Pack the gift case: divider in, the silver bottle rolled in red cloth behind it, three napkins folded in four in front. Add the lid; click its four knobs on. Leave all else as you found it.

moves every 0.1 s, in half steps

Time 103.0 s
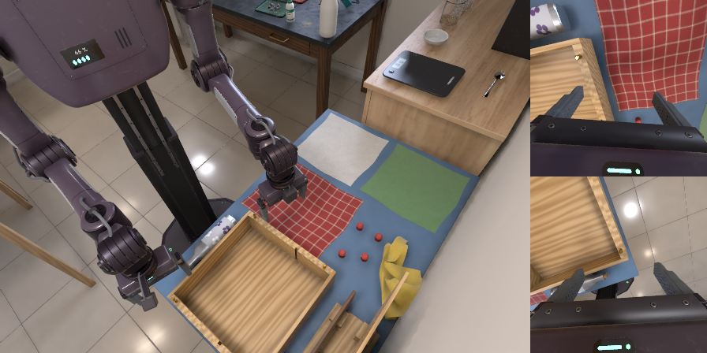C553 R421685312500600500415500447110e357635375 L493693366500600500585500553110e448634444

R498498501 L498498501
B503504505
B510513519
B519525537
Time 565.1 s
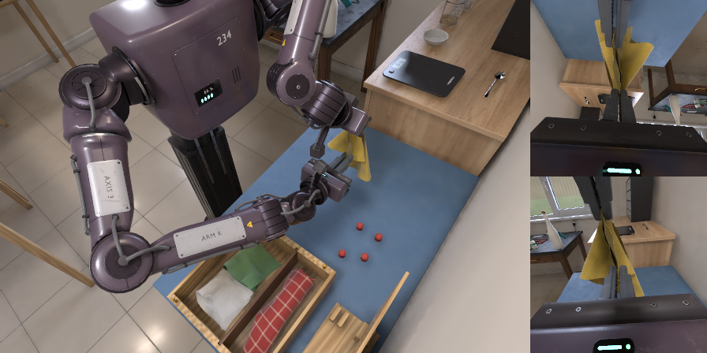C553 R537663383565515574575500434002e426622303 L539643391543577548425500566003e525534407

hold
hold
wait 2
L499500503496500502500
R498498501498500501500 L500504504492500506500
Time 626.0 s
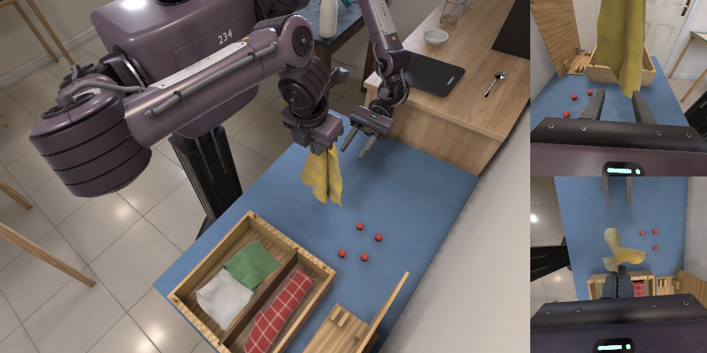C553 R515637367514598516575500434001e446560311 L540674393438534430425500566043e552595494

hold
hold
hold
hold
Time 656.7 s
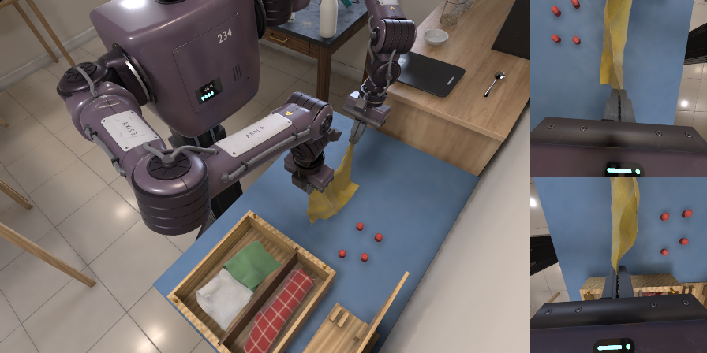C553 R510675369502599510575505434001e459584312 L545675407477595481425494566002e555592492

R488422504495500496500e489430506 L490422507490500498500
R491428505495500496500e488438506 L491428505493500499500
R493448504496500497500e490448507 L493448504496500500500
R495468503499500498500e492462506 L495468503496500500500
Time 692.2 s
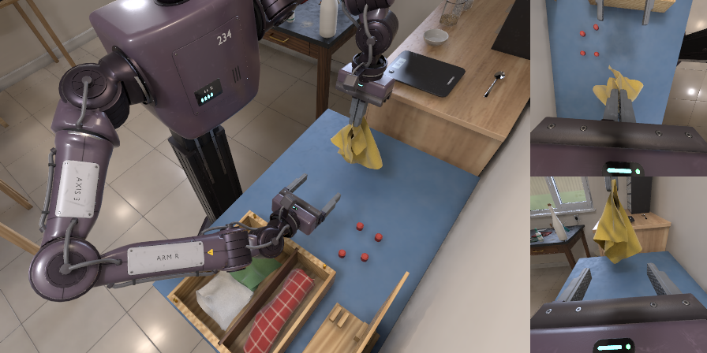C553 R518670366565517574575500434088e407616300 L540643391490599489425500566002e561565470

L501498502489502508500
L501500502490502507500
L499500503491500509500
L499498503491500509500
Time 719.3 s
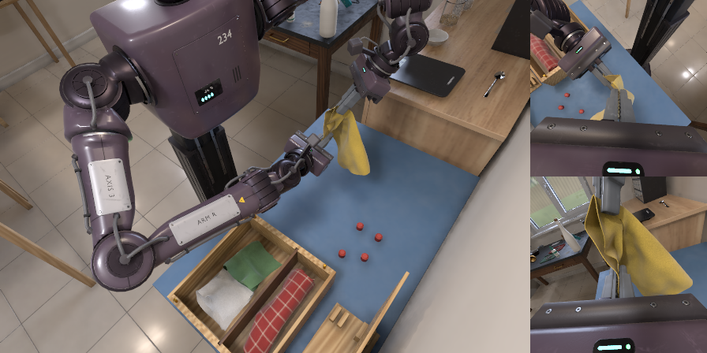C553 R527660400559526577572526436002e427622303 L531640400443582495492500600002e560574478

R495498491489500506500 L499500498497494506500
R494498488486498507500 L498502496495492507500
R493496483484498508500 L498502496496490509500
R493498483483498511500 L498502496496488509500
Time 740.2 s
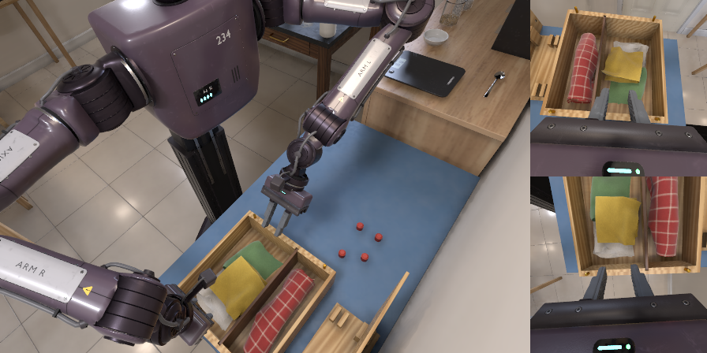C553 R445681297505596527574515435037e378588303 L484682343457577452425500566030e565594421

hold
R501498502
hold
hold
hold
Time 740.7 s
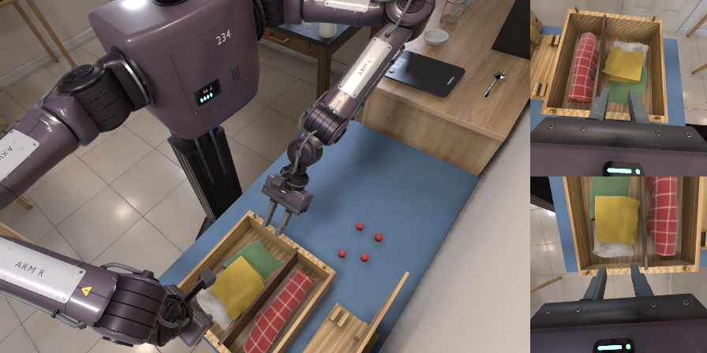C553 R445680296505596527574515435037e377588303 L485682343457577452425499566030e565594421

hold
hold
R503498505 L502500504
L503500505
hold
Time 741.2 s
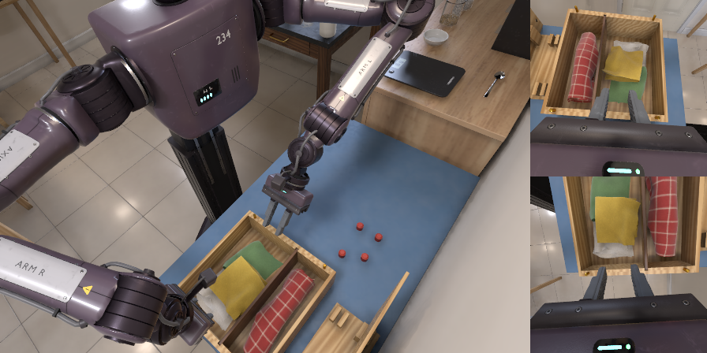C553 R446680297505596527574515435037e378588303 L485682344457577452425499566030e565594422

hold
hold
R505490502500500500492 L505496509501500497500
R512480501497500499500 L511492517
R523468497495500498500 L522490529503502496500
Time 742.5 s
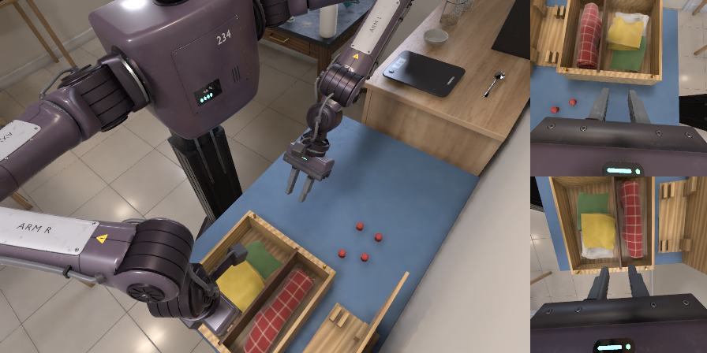C553 R463658293505599515575506434029e390573300 L501675362464584460425500566030e569582443

R555466489492500502500e563464494 L535490540508500494500e501496545
R558470490491500500500e563468496 L532492540508500494500e500508547
R562470488491498500500e564460502 L532492540506500495500
R560472489491500500500e571464506 L532494540508500494500
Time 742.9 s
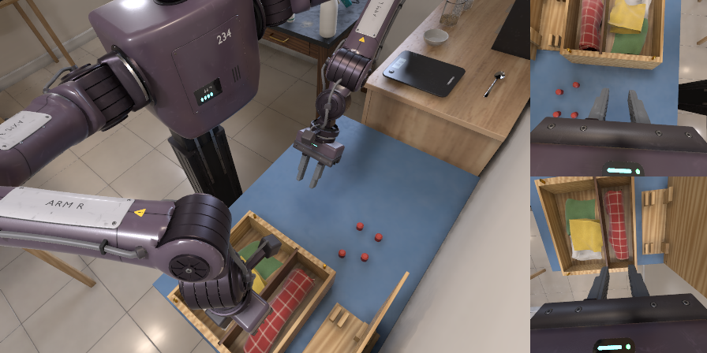C553 R478650289504600508575502434029e404565300 L509673372469588464425500566030e569582455

R559472487491500500500e569474507 L532492540508500494500
R557472488491500500500 L531492538508500494500e495504543
R557474488491500500500 L532492540508500494500e493512542
R558478485492500502500 L533494541507500492500
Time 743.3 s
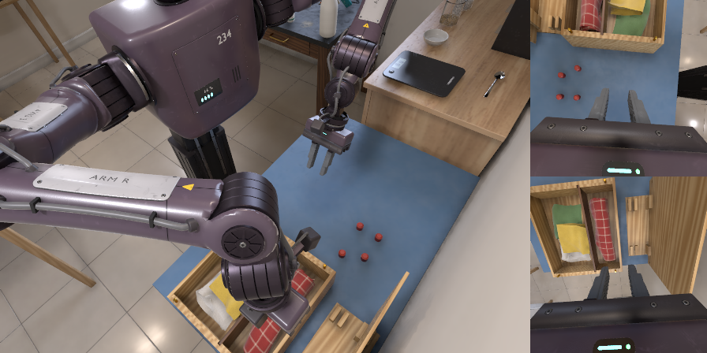C553 R491644286503600501575498434029e417560301 L517671381473591470425500566030e567583465

R557482484494500501500 L537496544507500492500
R556488482 L541498548510500493500
R554494478497500499500 L542498550510500493500
R552496475 L543498552509500491500
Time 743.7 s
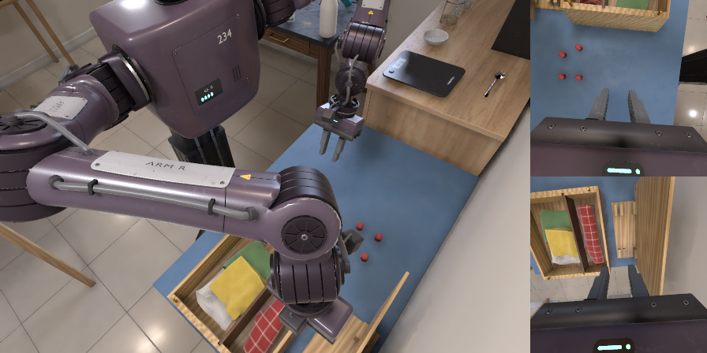C553 R505641282502600498575497434029e432559305 L526671391479595475425500566030e563584476

R551498473496500497500 L544498554511500490500
R549500477 L542498550511500490500
R543500480 L538500546510500493500
R532498483 L527500533506500495500
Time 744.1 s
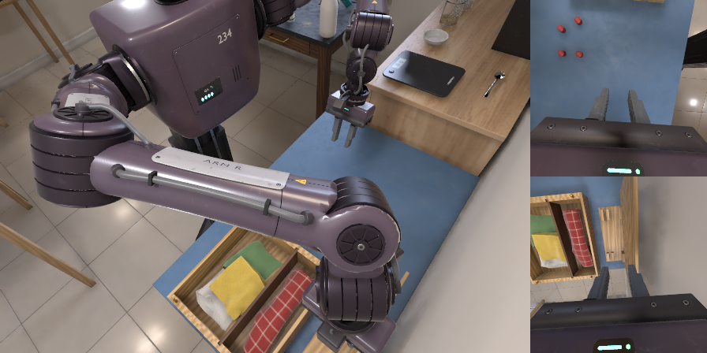C553 R516641276503600497575496434029e445562309 L536671402485597482425500566030e558587486

R519498490499500498500 L516498521504500495500
R506498495 L506498511
hold
hold
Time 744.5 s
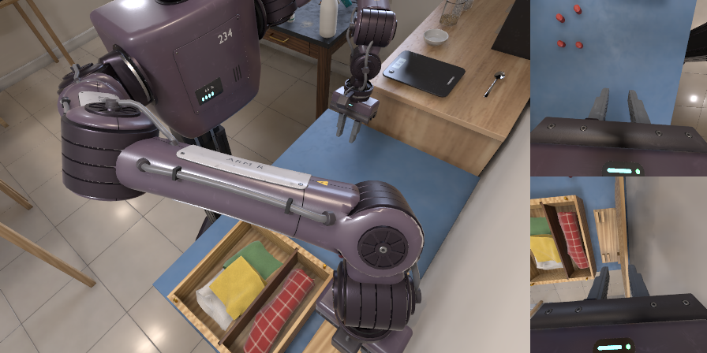C553 R519641275504600497575495434029e449563311 L539671405486598484425501566030e557588488

hold
hold
hold
hold
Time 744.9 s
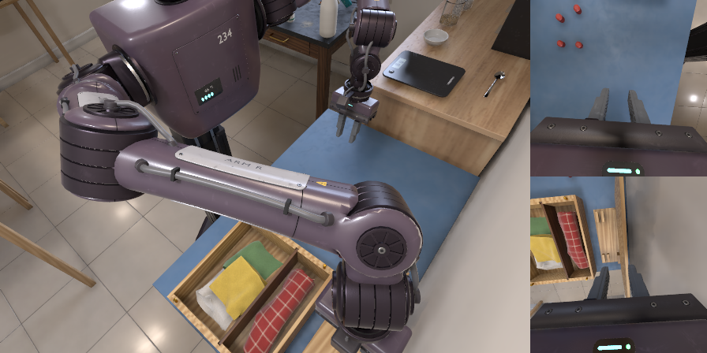C553 R519641275504600497575495434029e449563311 L539671405486598484425500566030e557588488

R494500501
R492500497 L496498497
R493500499
hold
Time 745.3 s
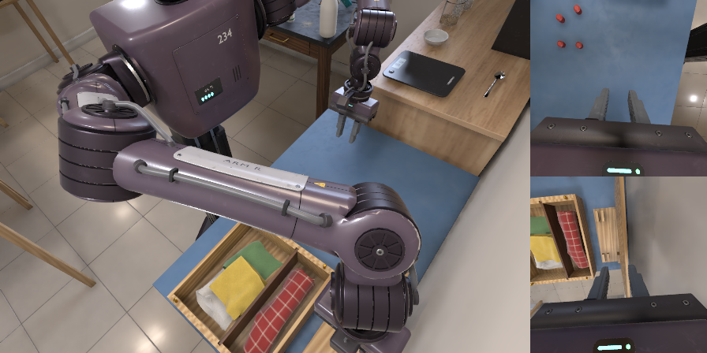C553 R519641274504600496575495434029e449563310 L539671405486598484425500566030e558587487

hold
hold
R496502500
R497504499 L496498500
R499506498
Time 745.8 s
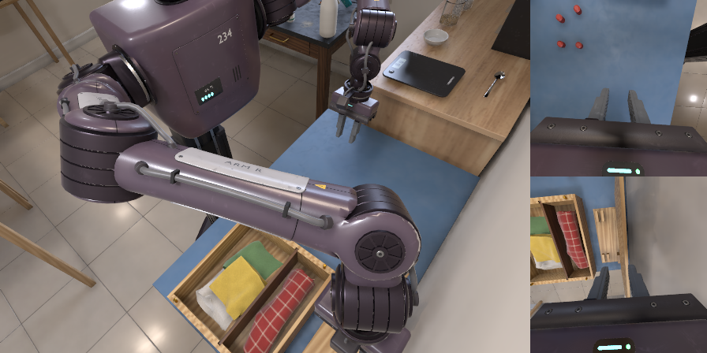C553 R519642274504600497575495434029e449563310 L539671405486598484425500566030e558587487

R501508497
R501508497
R499508498
R499508498500500500500
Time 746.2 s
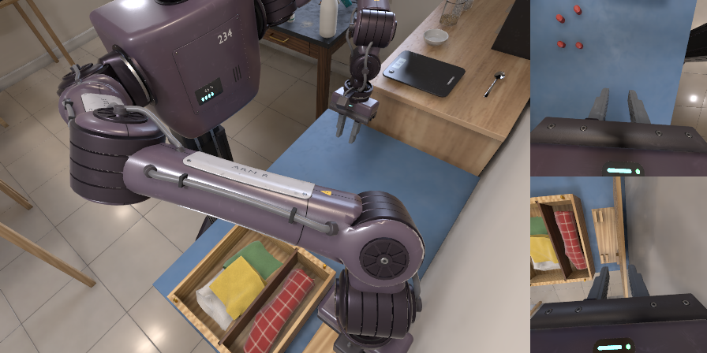C553 R520644273504600497575495434029e451565311 L539671405486598484425500566030e558587487

R498510496
R498510496
R499510498
R499508498
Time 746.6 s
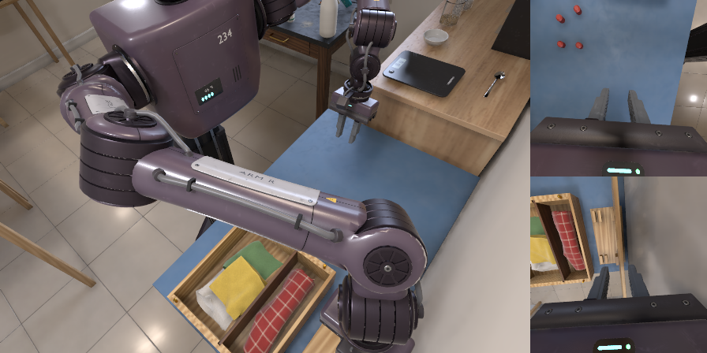C553 R521647272504600497575495434029e452566311 L539671405486598484425500566030e558587487

R497510499
R496510502
R496510502
R496510502
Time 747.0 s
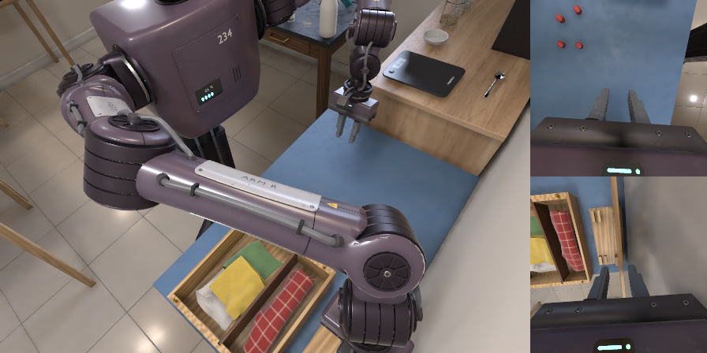C553 R521649272504600497575495434029e453568311 L539671405486598484425500566030e558587487

R496510502
R496510500
R496510500501500502500
R496510500
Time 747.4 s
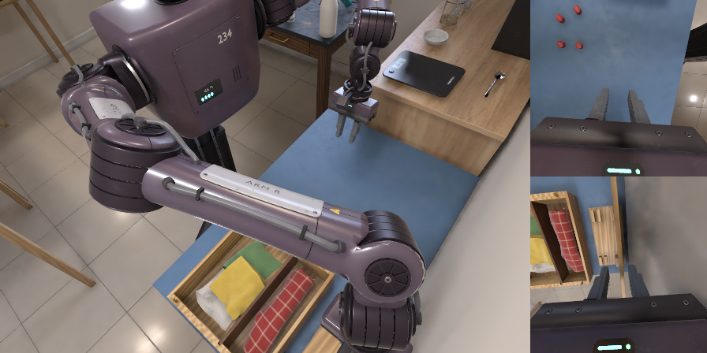C553 R521651272503600497575496434029e454569311 L538671405486598484425500566030e558587487

R496510502
R495510503
R494510501
R494510501
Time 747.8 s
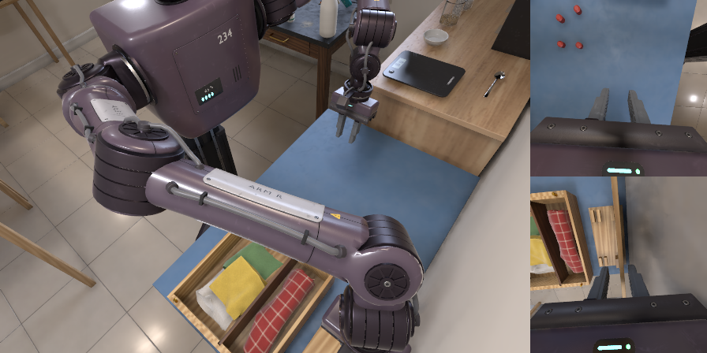C553 R521654272503600497575496434029e454571311 L539671405486598484425500566030e558587487

R496510500
R496510502
R496510502
R496510502
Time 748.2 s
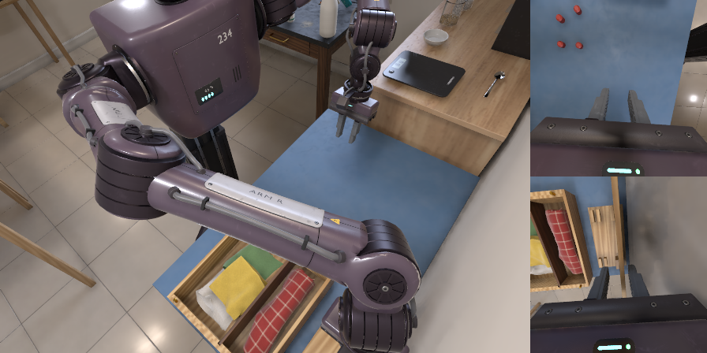C553 R521656272503600497575496434029e454572310 L539671405486598484425500566030e558587487

R496510500
R496510502
R496510502
R496508502
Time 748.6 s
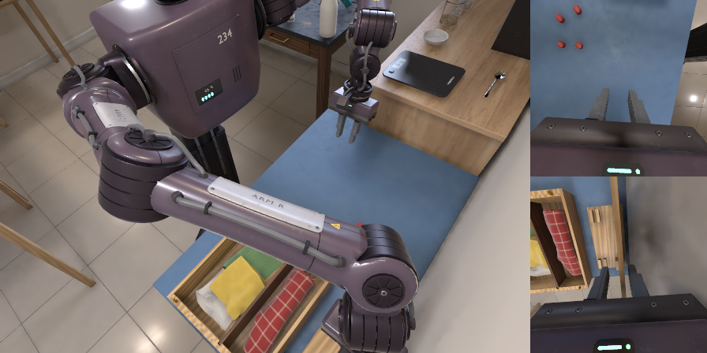C553 R521659272503600497575496434029e454573310 L539671405486598484425500566030e558587487

R494508501
R494510501
R496508502
R496504502
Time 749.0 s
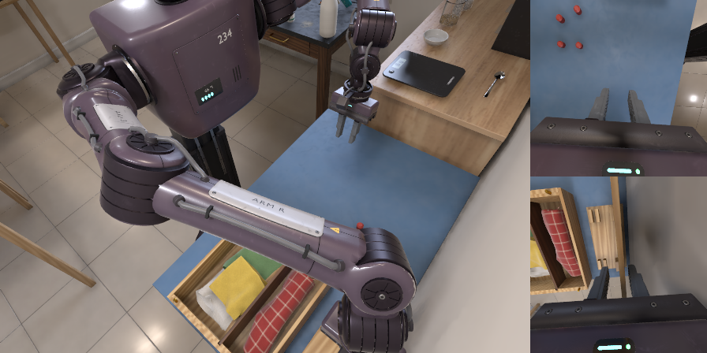C553 R521661272503600497575496434029e454574310 L538671405486598484425500566030e558587487

hold
hold
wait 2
R496498500499500498497
hold
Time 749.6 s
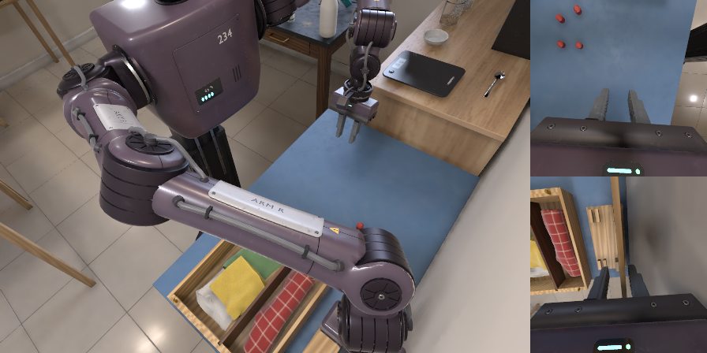C553 R521661272503600497575496434029e454574310 L539671405486598484425500566030e558587487

hold
hold
hold
R496500502502500499497
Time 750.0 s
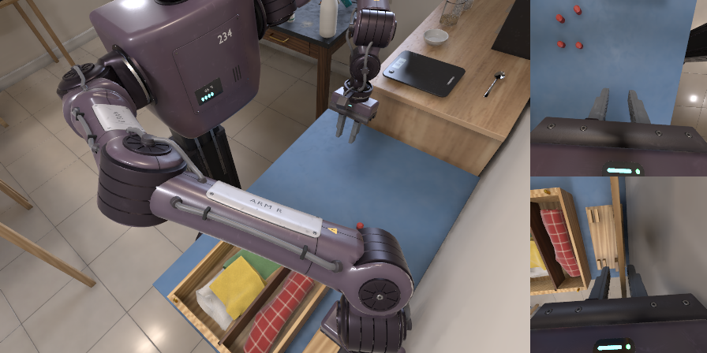C553 R521661272503600497575495434026e454574309 L539671405486598484425500566030e558587487

hold
R494500501500500500497
hold
R496498500500500500497
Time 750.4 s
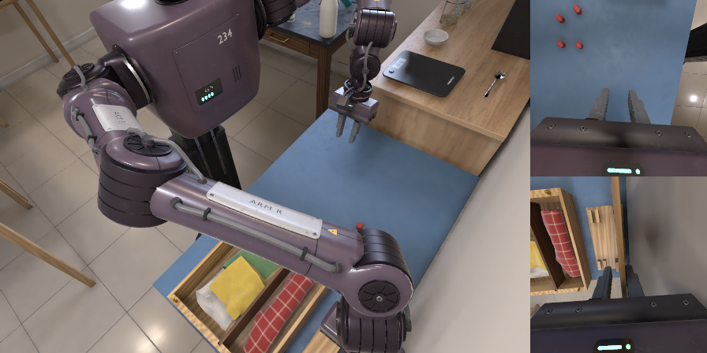C553 R521661272503600497575496434020e454575309 L539671405486598484425500566030e558587487

hold
R496500502500500500497
hold
R495498503500500500497
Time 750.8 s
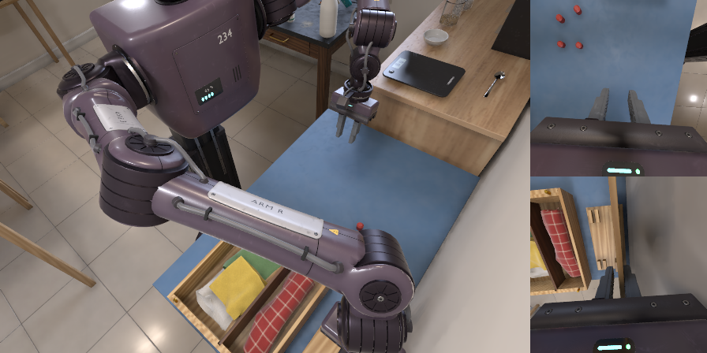C553 R521661272503600497575496434014e454575310 L539671405486598484425500566030e558587487

hold
R496498500500500500497
hold
R496500502500500500497
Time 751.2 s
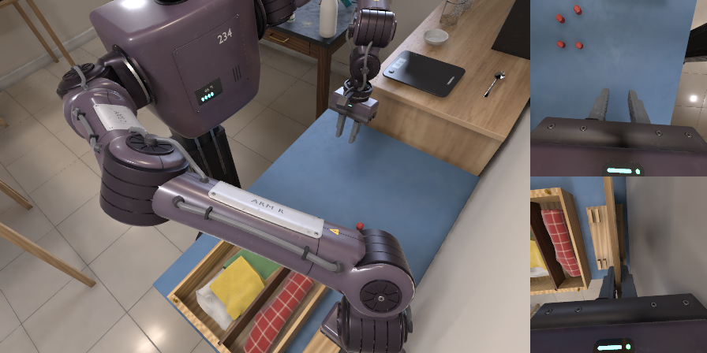C553 R521661272503600497575496434007e454575310 L538671405486598484425500566030e558587487

hold
hold
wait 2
R498500501499500498506
hold
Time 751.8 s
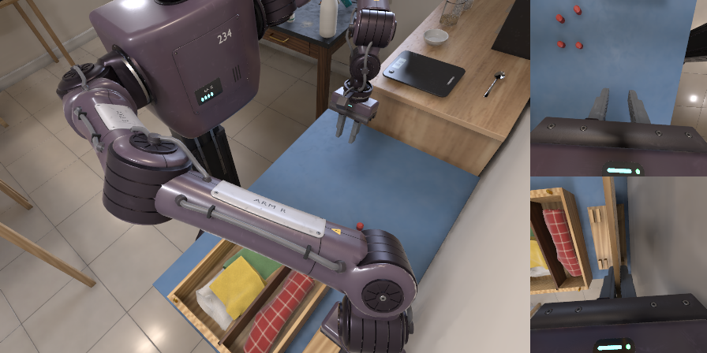C553 R521661272502600498575497434006e455575310 L538671405486598484425500566030e558587487

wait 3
R498496501499500498505
R496490502
R496480500
R496472500
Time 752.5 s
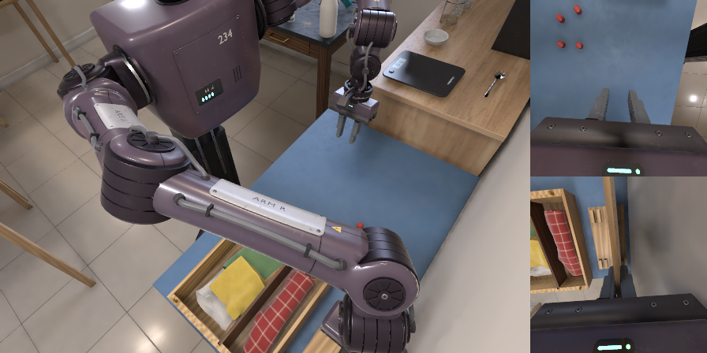C553 R521659272502600498575497434006e454574310 L539671405486598484425500566030e558587487

R496470502e505482509
R496470502
R494470501
R496466500500500500500
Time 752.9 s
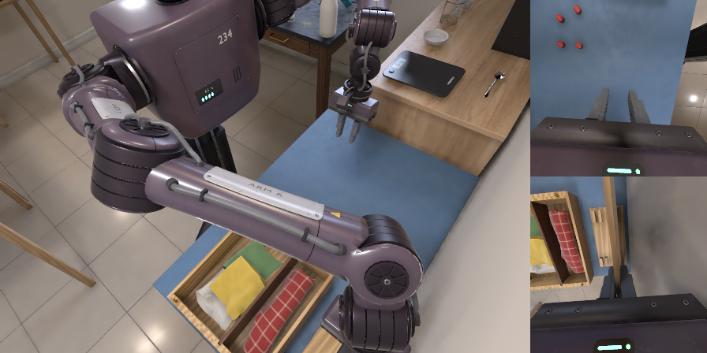C553 R521653272502600498575497434006e454570311 L539671405486598484425500566030e557588487

R496468500
R496470500
R495472503
R495472503
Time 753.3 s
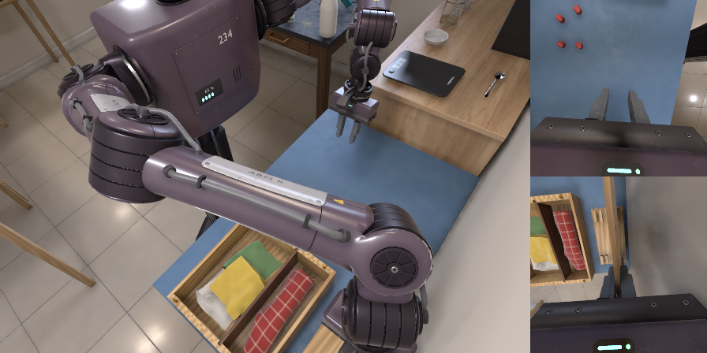C553 R521646272502600498575497434006e454567312 L539671405486598484425500566030e558588487

R495472503
R495472503
R493472504
R492472502
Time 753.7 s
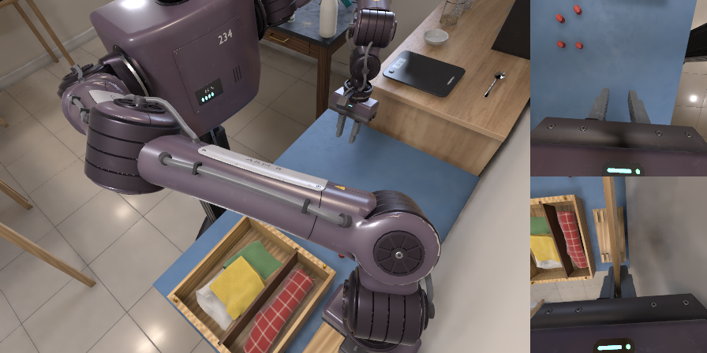C553 R521641273502600498575497434006e454564314 L539671405486598484425500566030e557588487

R494472501
R495474503
R495480503
R495486503
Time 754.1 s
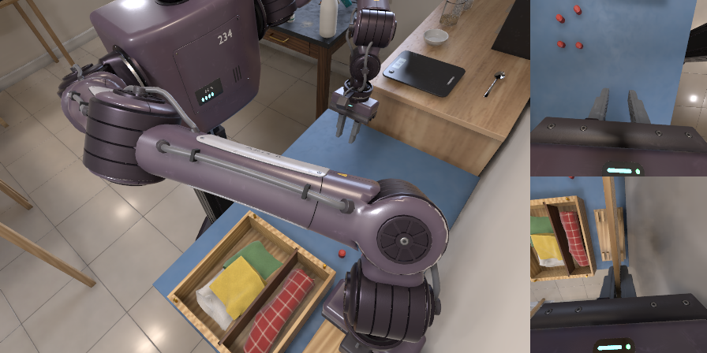C553 R521636273502600498575497434006e455562315 L539671405486598484425500566030e557588487

hold
hold
R494498501
hold
hold
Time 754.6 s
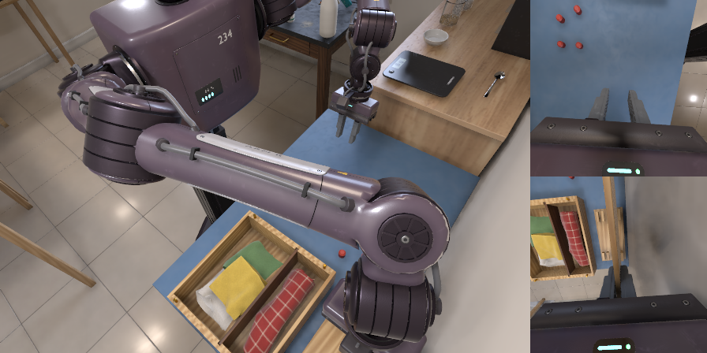C553 R521636273502600498575497434006e455562315 L539671405486598484425500566030e558588487

hold
R493498504
hold
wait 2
R491494505500500500490
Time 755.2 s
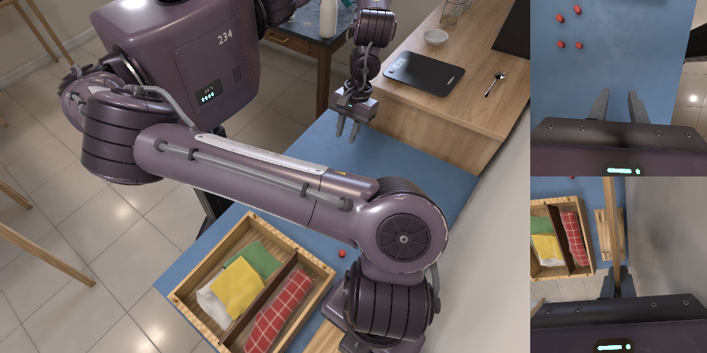C553 R521636273502600498575497434006e455562315 L539671405486598484425500566030e557588487

R489490508
R482486514499500498500e479482495
R477482517
R473478521498500496500
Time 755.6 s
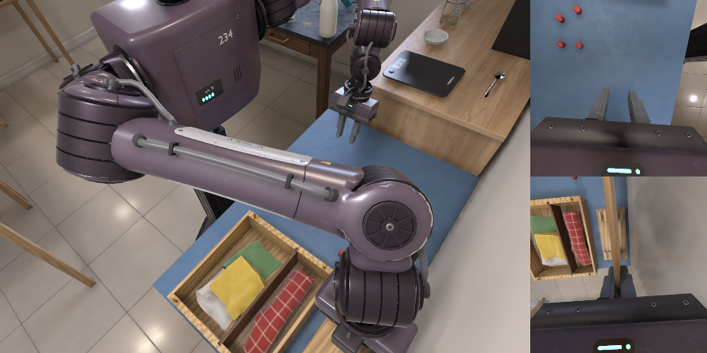C553 R518633275503600497575496434006e449558313 L539671405486598484425500566030e557588487

R473480521e463478490
R471484522499500498500e466476495
R470490525499500498500e463482494
R470492525498500496500e461488491
